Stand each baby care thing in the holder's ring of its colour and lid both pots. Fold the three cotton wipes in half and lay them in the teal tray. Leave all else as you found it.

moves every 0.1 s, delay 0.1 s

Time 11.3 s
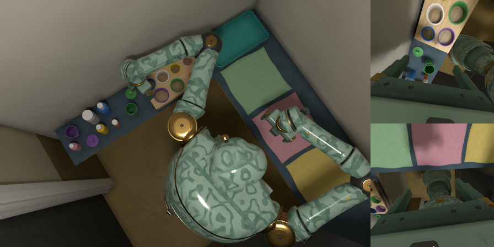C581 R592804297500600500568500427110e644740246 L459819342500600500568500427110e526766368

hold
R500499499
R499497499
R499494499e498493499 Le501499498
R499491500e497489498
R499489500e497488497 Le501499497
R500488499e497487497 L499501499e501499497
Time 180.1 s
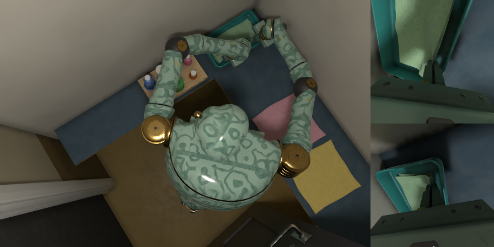C581 R590858414486597522553526419003e622794335 L554857391486597522552526419003e497774367

R500499499500500500513 L500499500501499501513
hold
L500500499500500500500
hold
R499500500
hold
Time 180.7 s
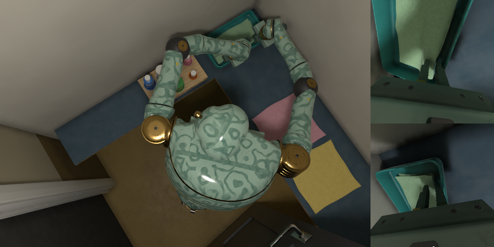C581 R590858414486597522553526419016e622794335 L554858391486596522552526419016e497774367

hold
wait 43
R500498499 L500499500
R500496499 L500497499
R500494499 L500493499
R500490499 L500489499
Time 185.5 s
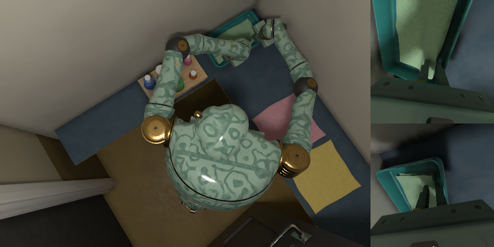C581 R590856414486597522553526419016e622793335 L554856391486596522552526419016e497773367

R500485498500500500505 L500485498500500500505
R501480497 L501480497499500500500
R502476496499500499506 L502477496499500499510
R503475495498500499500 L503476495498500499500
R503476494498500499503 L503476494498499499503
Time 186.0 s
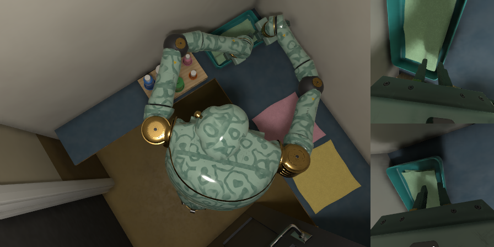C581 R591846413487597521553524419026e626787335 L555846389487597521553524419026e495766367

R502480495498500499500 L503479495498499499500
R502483496498500499500 L502484496498500499500
R501487497 L501488497
R501492498 L501492498
hold
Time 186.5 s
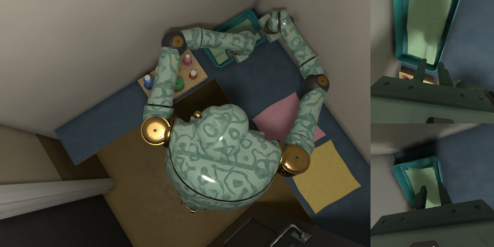C581 R592838411488598518553522418029e628782335 L556838387488598518553522418029e494762367

hold
hold
R499499499
hold
R501499497500501500503
R502500493499503499500 L500499499
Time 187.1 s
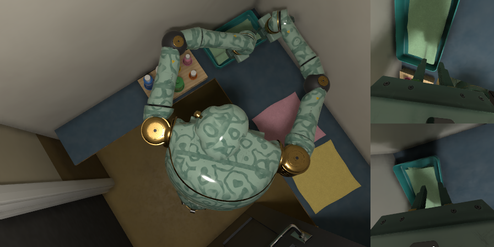C581 R592837411488598518553522418029e629782335 L556838387488598518553522418029e495762367

R505500487499505499507 L500499498500501500500
R508500480498508499500
R510500474498510499504 L501500496499503500505
R511500472498511499500 L502500493498506499500
R511500473497511500500 L503500489498510499505
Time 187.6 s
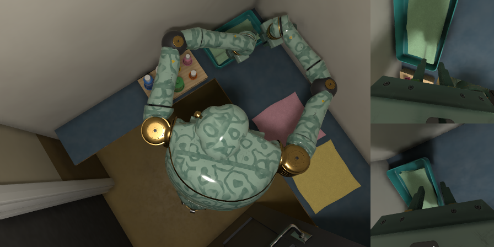C581 R596838401493598517542519411040e639782329 L557838386489598517550521416034e494762367

R508501477497509500500 L504501485498514499500
R507502479498508499504 L505503483497516499504
R507503479498508499500 L505504483496516499500
R508504476498510500500e514506487 L506505485497515499500
R509505472497511500500e515508485 L506505487497513499500
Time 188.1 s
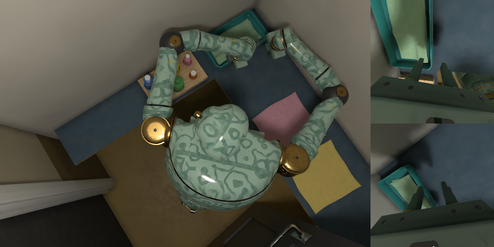C581 R600839390496599515527515405044e646783324 L559839379495599515529516406043e492764367

R509507469497512500500 L505506487497512499500
R509508467497513499500 L505507487498512500500
R509508467497513499500 L507507487498513500500
R508507468497513500500 L509508485497514500500
R508506468497513501500 L509507486497513500500
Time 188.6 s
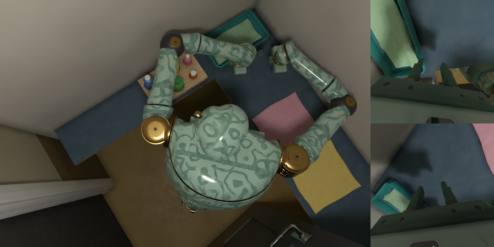C581 R606843372500599511502511401044e656787313 L563843371499599510503511401043e493770368

R508505466497513500500 L507505488498511500500
R507505466497513500500 L507503489498511500500
R506504469497513500500 L510504487497513500500
R505504471497512501500 L512506484497515501500
R504503473497510501500 L513506483497516501500
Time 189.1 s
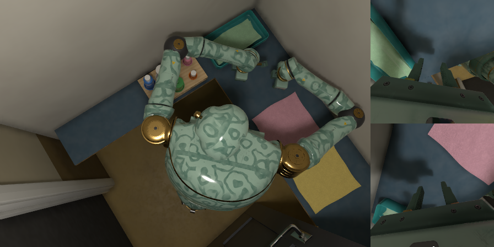C581 R610846355502600506478506403044e663789302 L568846364501600505479505402043e498774367

R504504472497511501500 L513505483497516501500
R504504471498512501500 L512504485497514500500
R504504471498512501500 L510504488498511500500
R504503473497511500500 L507503492499508501500
R503503477497509500500 L505501495499505500500
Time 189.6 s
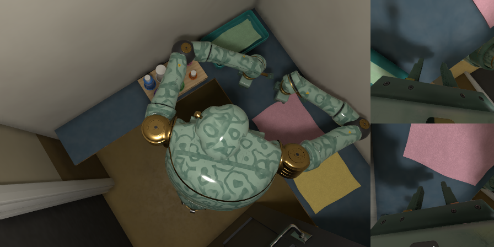C581 R612848340501600502457502410044e668790292 L574849357500600500454500411043e504778365

R502502484499506501500 L503501496499503500500
R501501491499503501500 L501501498500502500500
hold
L500499499
hold
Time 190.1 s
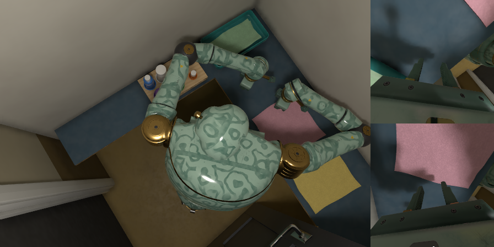C581 R613849334500600500450500413044e669790289 L575849355500600500450500413043e505779364

hold
B500500496
B500500486
L500500500 B500500471
R500500499 B500500457
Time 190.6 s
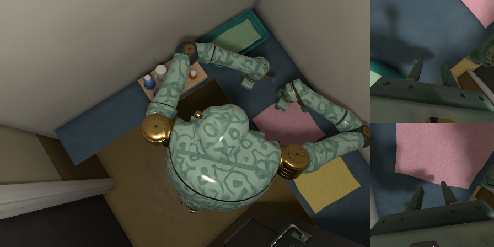C581 R615849332500600499448500415044e670790283 L578849354500600500448500415043e510779365

B500500445
B500500436
B500500430
B500500428
B500500430
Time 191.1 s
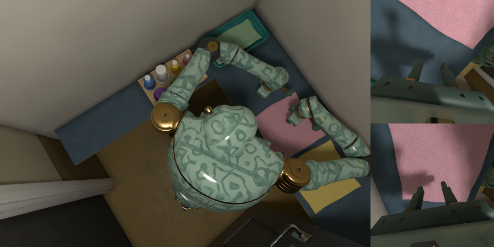C581 R630849311500600500430500429044e672790250 L599849341500600500430500429043e536779368

B500500436
B500500445
B500500458
B500500472
B500500488
